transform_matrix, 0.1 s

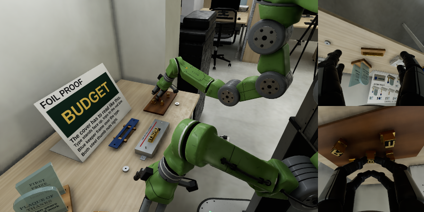R 489 -504 869, 44 -26 -86, 51 86 0, 10, tips 19 -13 147, 18 13 146, -18 5 145, -18 -5 145. L 481 227 986, 47 3 -88, -7 100 0, 126, tips 18 74 147, 18 -74 147, -18 -74 147, -18 74 147. Base. Camera 415 487 1478, 5 -82 -57, -100 -6 -1
right matrix: -0.741 0.509 0.437 0.489 0.439 0.861 -0.259 -0.504 -0.508 0.000 -0.861 0.869; gripper: 0.010; thumb: 0.019 -0.013 0.147; index: 0.018 0.013 0.146; middle: -0.018 0.005 0.145; ring: -0.018 -0.005 0.145
left matrix: -0.881 -0.070 0.468 0.481 -0.061 0.998 0.033 0.227 -0.469 0.001 -0.883 0.986; gripper: 0.126; thumb: 0.018 0.074 0.147; index: 0.018 -0.074 0.147; middle: -0.018 -0.074 0.147; ring: -0.018 0.074 0.147
base: 0.000 0.000 0.000

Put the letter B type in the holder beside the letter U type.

right matrix: -0.741 0.509 0.437 0.489 0.438 0.861 -0.259 -0.504 -0.508 0.000 -0.861 0.869; gripper: 0.000; thumb: 0.019 0.015 0.130; index: 0.018 -0.026 0.121; middle: -0.018 -0.030 0.120; ring: -0.018 0.030 0.120
left matrix: -0.880 -0.070 0.469 0.481 -0.061 0.998 0.035 0.227 -0.470 0.002 -0.882 0.986
